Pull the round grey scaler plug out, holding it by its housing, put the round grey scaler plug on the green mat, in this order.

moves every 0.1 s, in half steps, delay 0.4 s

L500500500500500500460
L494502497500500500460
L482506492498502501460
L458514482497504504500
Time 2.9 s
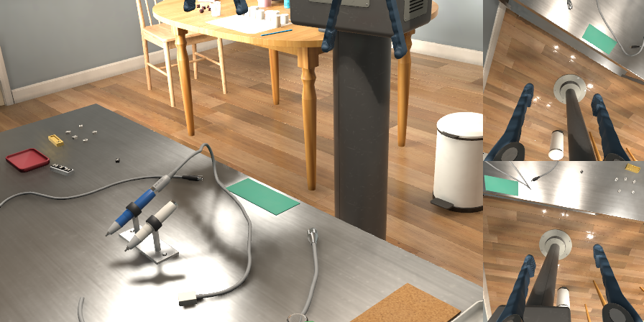C526 R481575600500600500415500552124e436519670 L550585532500600500415500552124e630538517

L432524471494508506460
L407532462492510507460
L388538454489512508473
L379542449490514510500
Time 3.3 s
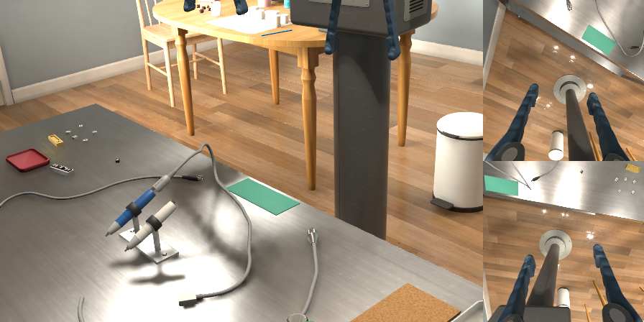C526 R481575600500600500415500552124e436519670 L549585531500600500415500552092e630538517

L377542449488514511500
L374542448488514511500
L374542448488514511500
L373544446488514511500
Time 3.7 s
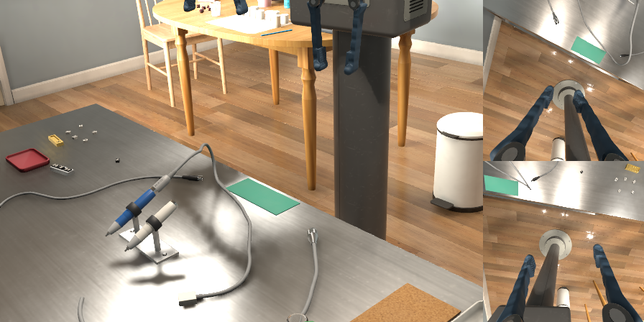C526 R481575600500600500415500552124e436519670 L535590525497600496418500557043e620539515

L373542446489514513500
L373542446489514513500
L373542446489514513500e408534516
L373544446488514511500e406538519
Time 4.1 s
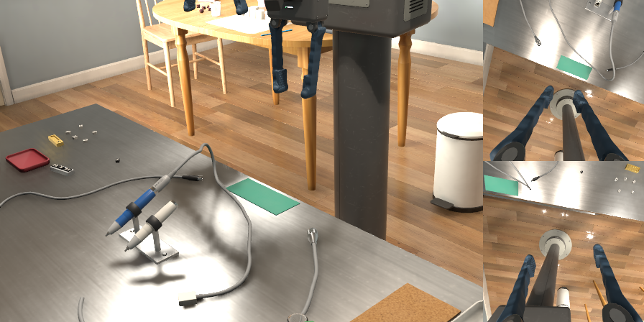C526 R481575600500600500415500552124e436519670 L515597516491599491423499563043e605541513

L373542446488514511500
L374542448486514512500
L374542448486514512500
L382540450488514511500
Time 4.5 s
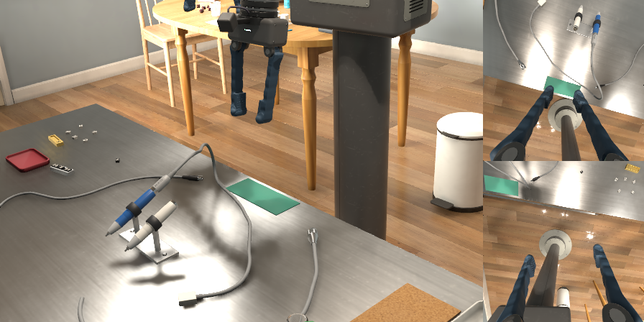C526 R481575600500600500415500552124e436519670 L495604508485598487428498569043e590545515

L394536455490512510500
L416526466491510509500
L439518476493506508500e452502528
L462510484e473492517
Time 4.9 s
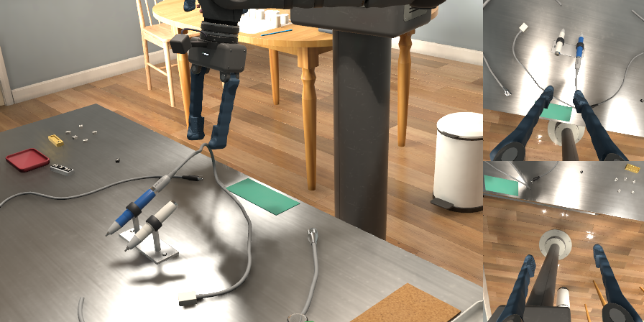C526 R481575600500600500415500552124e436519670 L475610499479596482433499575043e574550519

L481504490
hold
hold
hold
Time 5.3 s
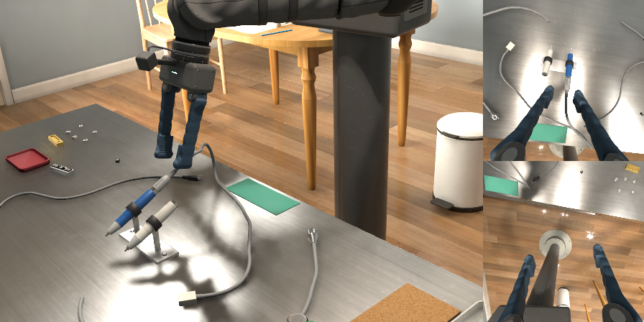C526 R481575600500600500415500552124e436519670 L462615494475595480437500578043e561554525

L500500500
L498508501
L496518500
L492532502
L492540502499500498488
L490542503
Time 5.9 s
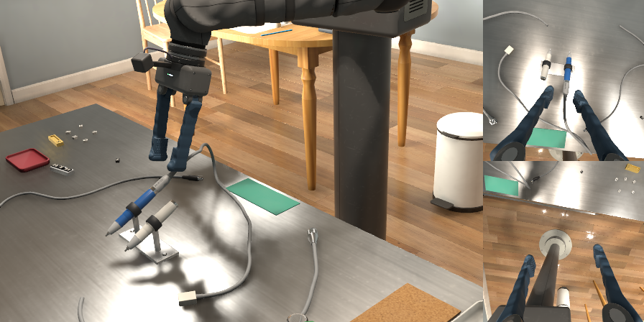C526 R481575600500600500415500552124e436519670 L461615493473594479438500578043e559552526

L491536500500498500500
L493528499
L496520500
L498510501500500500500
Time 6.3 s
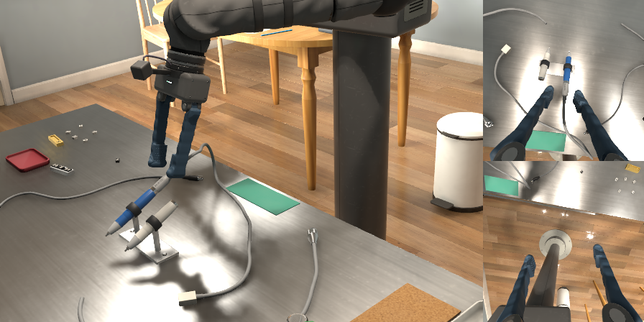C526 R481575600500600500415500552124e436519670 L460619493473594479438500578043e558555527

L498504501
hold
L500500500500500500469
L500500500
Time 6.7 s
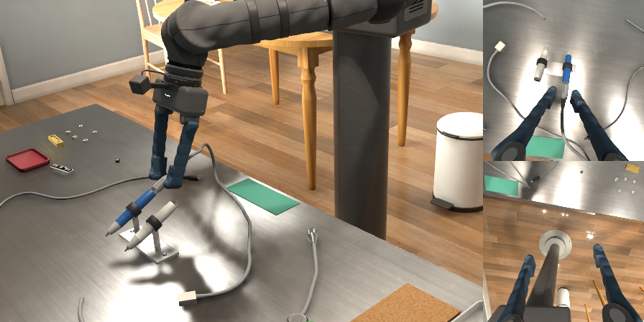C526 R481575600500600500415500552124e436519670 L458624493474594479437500578031e556557528

hold
hold
hold
hold
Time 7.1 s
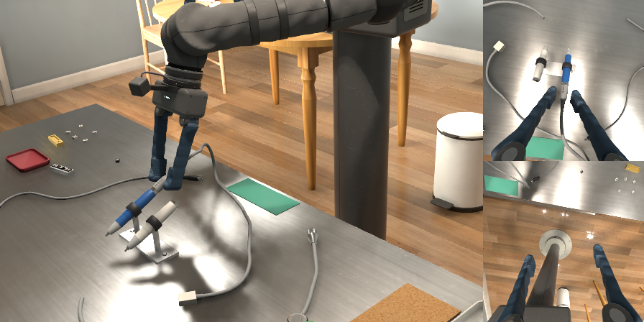C526 R481575600500600500415500552124e436519670 L458625493474594479437500578031e556558528

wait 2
L504496503
L511494508
L519488515
L529484523
L535480527
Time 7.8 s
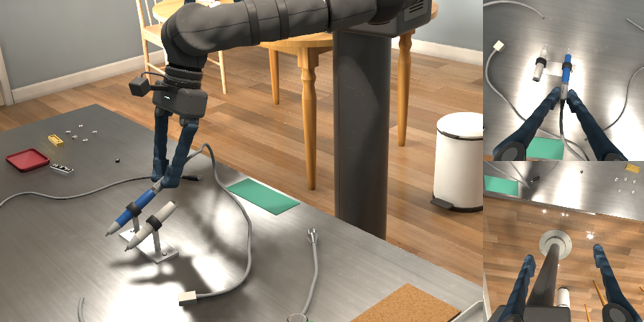C526 R481575600500600500415500552124e436519670 L458625493474594479437500578014e556558528

L531482524
L522490515
L512494509
hold
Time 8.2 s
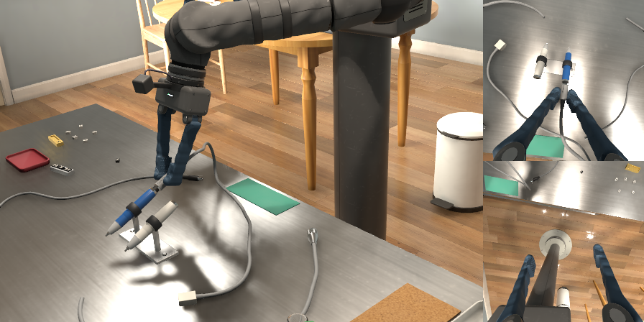C526 R481575600500600500415500552124e436519670 L460624495474594478437500578014e559557526

hold
hold
L508502502498494501500
L519506506498486501500
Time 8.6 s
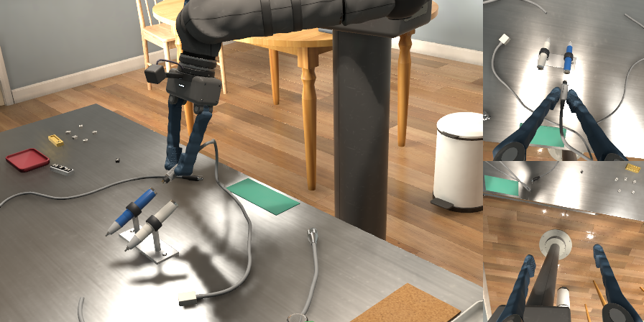C526 R481575600500600500415500552124e436519670 L464622498474594479437500578014e564555523

L537510510495474503500
L551514514495464503500
L560516515493458504500
L566518517492454502500
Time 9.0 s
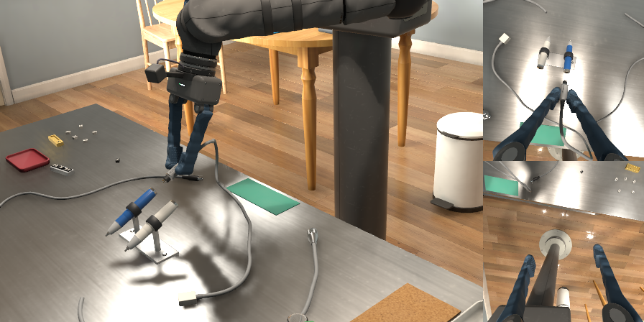C526 R481575600500600500415500552124e436519670 L465621498474594479437500577014e564555523

L569520517492452502500
L569520517492452502500e528504489
L570520519492452502500e525506491
L570520519492452502500e520504491
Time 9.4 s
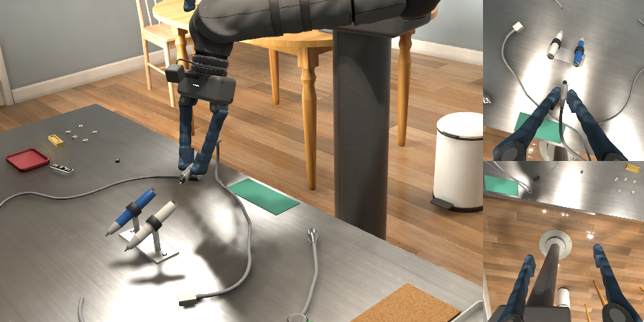C526 R481575600500600500415500552124e436519670 L471623500476593472424501566014e570555521

L570518519490452503500e515492494
L569520517490452503500e510480497
L569524517490452503500e502474499
L564532518493454504500e496478502
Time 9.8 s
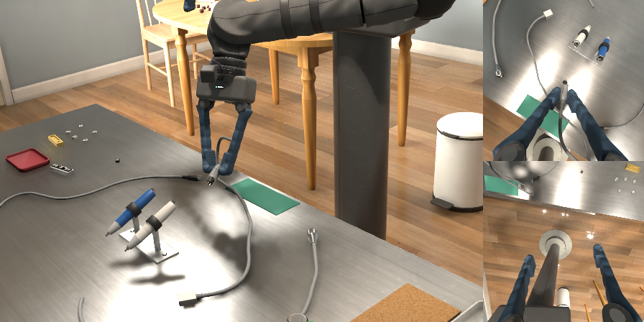C526 R481575600500600500415500552124e436519670 L482626503484591462410502544014e575555518

L559542516495458503500e493488504
L551552514495464503500e488494504
L540550510496472500500e487502505
L529542507496480500500e490508503
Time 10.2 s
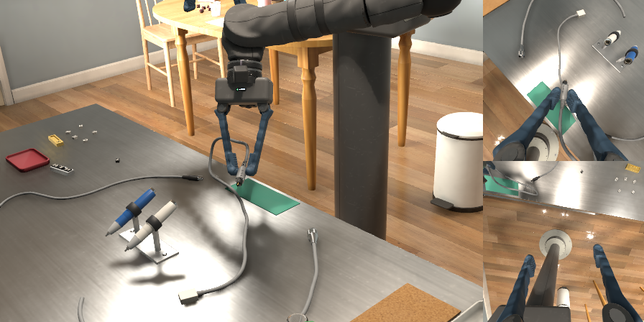C526 R481575600500600500415500552124e436519670 L493630506493589454402501519014e577553518

L518534504e494514501
L508528502e496514502
L504520503
hold
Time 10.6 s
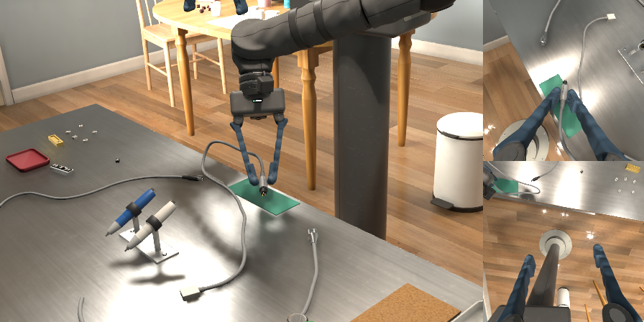C526 R481575600500600500415500552124e436519670 L502637508501587450400500498014e576552518

hold
hold
hold
hold
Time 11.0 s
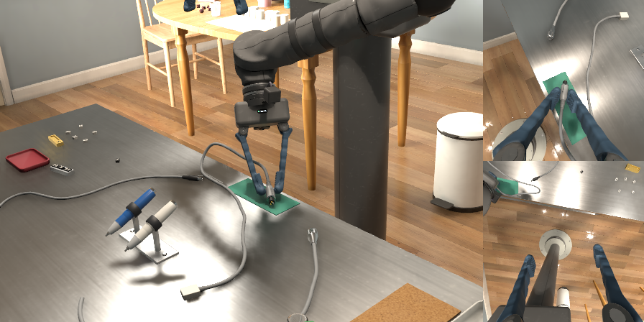C526 R481575600500600500415500552124e436519670 L504642509504586450400500493014e575554518

L500500500500500500510
hold
hold
hold
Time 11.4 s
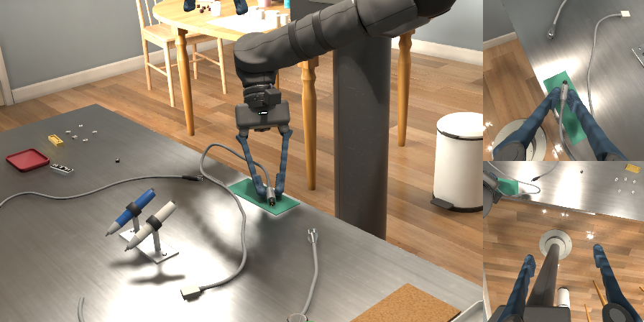C526 R481575600500600500415500552124e436519670 L504642509504586450400500493014e575554518

hold
hold
L500498500500500500503
L498492501
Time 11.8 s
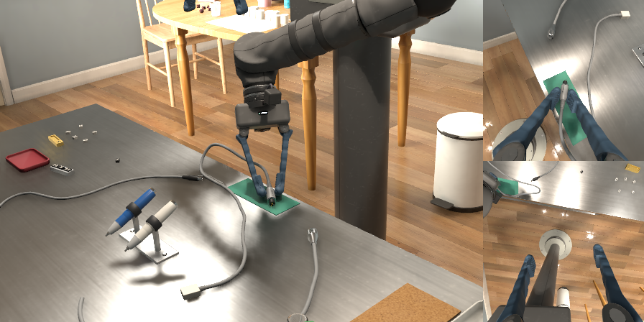C526 R481575600500600500415500552124e436519670 L504642509504586450400500493014e575554518

L498484501500500500516
L499466503
L499448507500500500532
L499422510
